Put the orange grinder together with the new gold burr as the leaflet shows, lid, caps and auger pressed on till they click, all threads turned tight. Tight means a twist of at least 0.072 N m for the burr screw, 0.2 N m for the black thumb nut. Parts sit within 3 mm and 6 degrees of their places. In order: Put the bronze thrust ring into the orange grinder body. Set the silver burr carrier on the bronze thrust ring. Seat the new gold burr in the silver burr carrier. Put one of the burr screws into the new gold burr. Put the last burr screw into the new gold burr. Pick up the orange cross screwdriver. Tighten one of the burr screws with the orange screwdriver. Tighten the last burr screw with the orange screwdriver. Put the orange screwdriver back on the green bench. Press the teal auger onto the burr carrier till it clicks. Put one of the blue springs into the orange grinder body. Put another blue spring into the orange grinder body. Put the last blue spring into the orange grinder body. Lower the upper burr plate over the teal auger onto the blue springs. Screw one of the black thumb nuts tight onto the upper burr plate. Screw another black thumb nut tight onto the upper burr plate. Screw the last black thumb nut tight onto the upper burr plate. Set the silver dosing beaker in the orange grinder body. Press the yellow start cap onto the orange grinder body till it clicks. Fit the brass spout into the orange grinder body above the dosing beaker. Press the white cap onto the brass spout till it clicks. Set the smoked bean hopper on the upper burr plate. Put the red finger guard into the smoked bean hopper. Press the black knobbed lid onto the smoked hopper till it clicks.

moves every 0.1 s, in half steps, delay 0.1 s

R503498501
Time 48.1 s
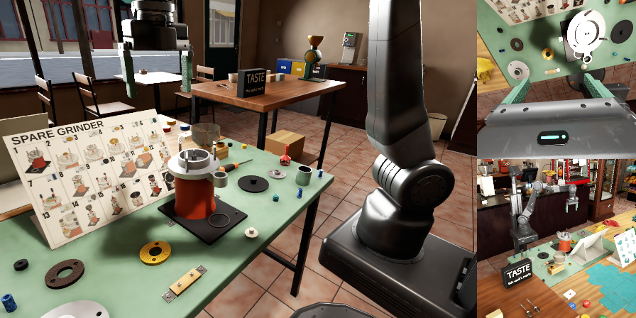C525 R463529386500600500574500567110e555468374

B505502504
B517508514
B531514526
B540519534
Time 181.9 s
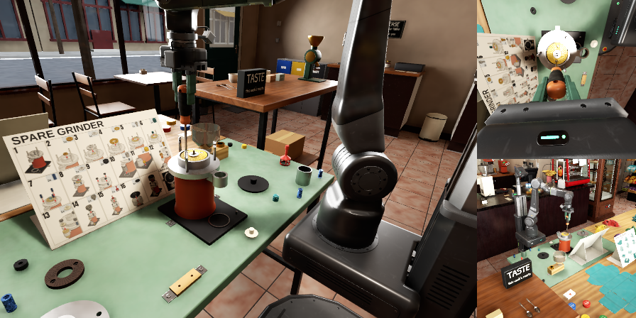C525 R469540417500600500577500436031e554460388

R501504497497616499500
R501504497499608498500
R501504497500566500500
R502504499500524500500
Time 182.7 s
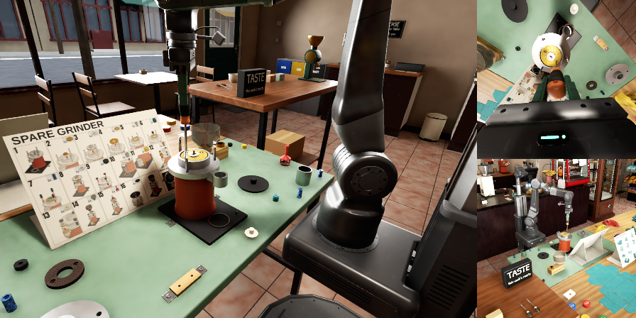C525 R469540417500600500505500400031e554460388

R503488501500446500500
R503492501500408500500
R501496502500392500500
R501498502500390500500
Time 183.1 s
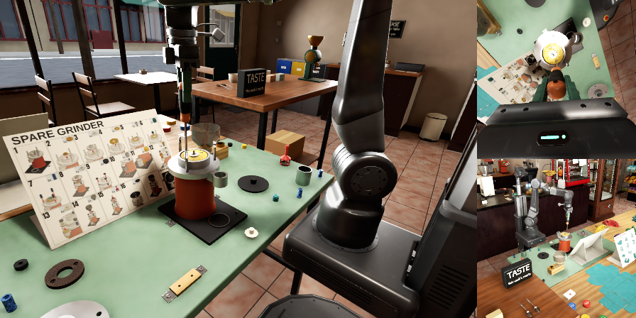C525 R469538417500600500553500415031e554460388

R501500502500390500500
R501500502500388500500
R501498502500388500500
R501498502500388500500
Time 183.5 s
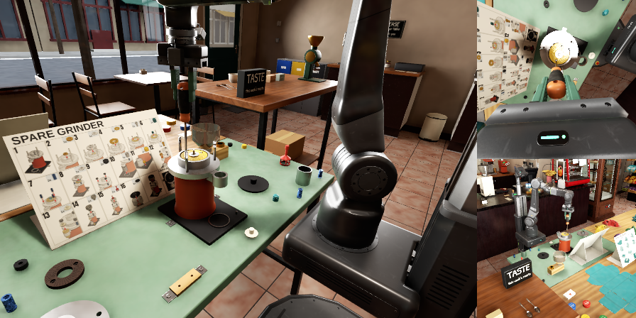C525 R469538417500600500599500483031e554460388

R501498502500388500500
R500498500500390500500
R502500499500390500500
R502500499500388500500
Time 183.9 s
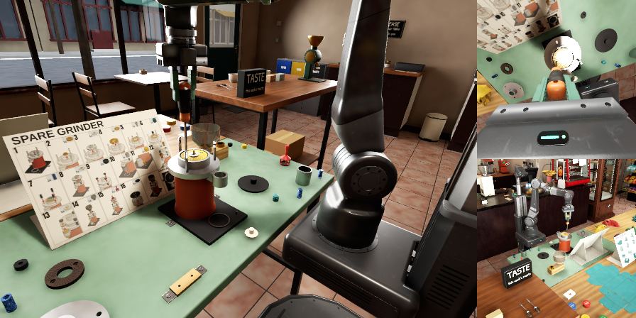C525 R468538418500600500578500563031e554460388

R500498500500388500500
R500498500500388500500
R499498498500388500500
R501498497500388500500
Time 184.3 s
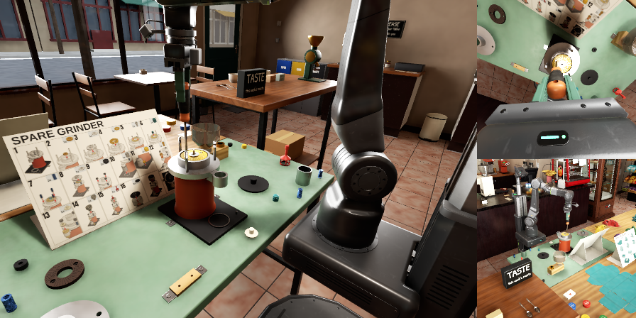C525 R468538417500600500493500600031e553460388

R502498499500388500500
R502498499500388500500
R502498499501390502500
R503498497501390502500
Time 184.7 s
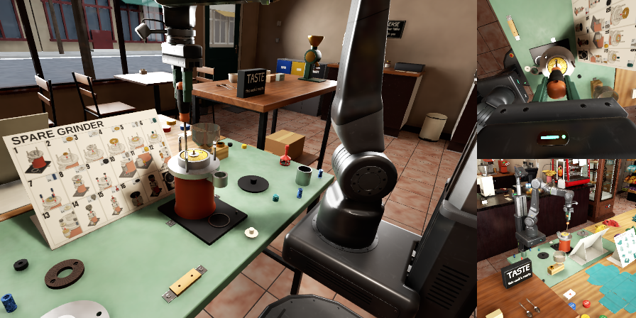C525 R468538417500600500420500560031e554460388

R504498499500388500500
R504500499500396500500
R502506499500436500500
R502508499500478500500
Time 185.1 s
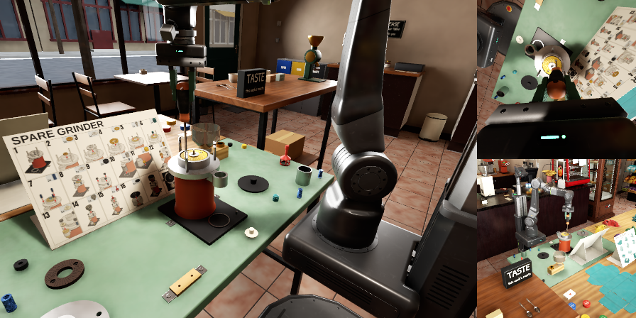C525 R468539417500600500400500497031e554460388

R502510499500496500500
R503508501500508500500
R503504501501548502500
R501504502500590500500
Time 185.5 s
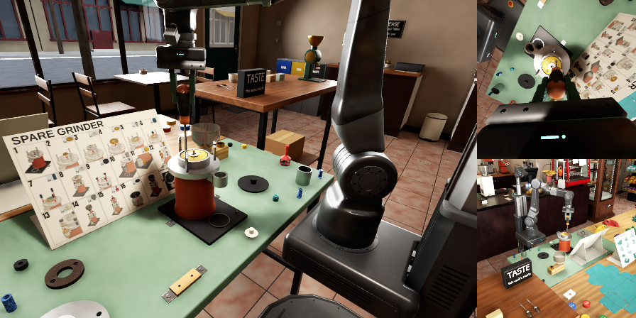C525 R468540417500600500400500500031e553460388

R501504502500610500500
R501504502500614500500
R501504502500616500500
R501504502500616500500
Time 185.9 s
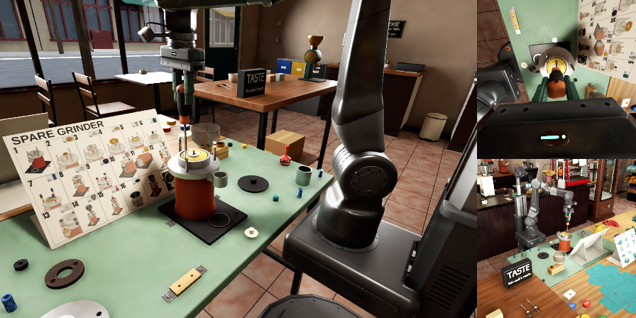C525 R468540417499600500431500573031e554460388

R501504504500614500500
R503504503500614500500
R503504503500616500500
R503504501499616498500
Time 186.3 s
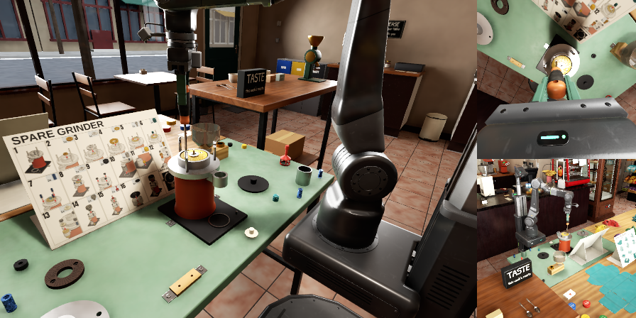C525 R468540417499600500511500599031e553460388

R503504501499614498500
R504504500500614500500
R504504500500616500500
R504504500500616500500
